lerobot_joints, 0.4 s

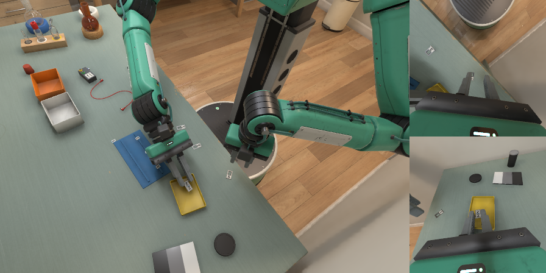R joints 45 4 -76 70 -103 33 -40, 553 233 37, 8 82 -57, 99 -10 0, 15. L joints 6 44 -27 122 43 -101 71, 405 292 56, -1 -1 -100, -49 87 0, 30. Torso joints 735. Camera 731 430 631, -43 -37 -82, -75 66 9
{"right_j1.pos": 45.3, "right_j2.pos": 4.2, "right_j3.pos": -76.4, "right_j4.pos": 70.4, "right_j5.pos": -102.9, "right_j6.pos": 33.2, "right_j7.pos": -39.6, "right_grip.pos": 14, "left_j1.pos": 6.2, "left_j2.pos": 44.3, "left_j3.pos": -26.8, "left_j4.pos": 122.4, "left_j5.pos": 43.5, "left_j6.pos": -101.5, "left_j7.pos": 71.0, "left_grip.pos": 27, "t1.pos": 735.5}

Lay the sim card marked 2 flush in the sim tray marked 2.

{"right_j1.pos": 44.7, "right_j2.pos": 3.8, "right_j3.pos": -76.6, "right_j4.pos": 69.3, "right_j5.pos": -103.0, "right_j6.pos": 32.4, "right_j7.pos": -40.2, "right_grip.pos": 9, "left_j1.pos": 6.3, "left_j2.pos": 44.3, "left_j3.pos": -26.8, "left_j4.pos": 122.4, "left_j5.pos": 43.5, "left_j6.pos": -101.5, "left_j7.pos": 70.9, "left_grip.pos": 27, "t1.pos": 735.5}
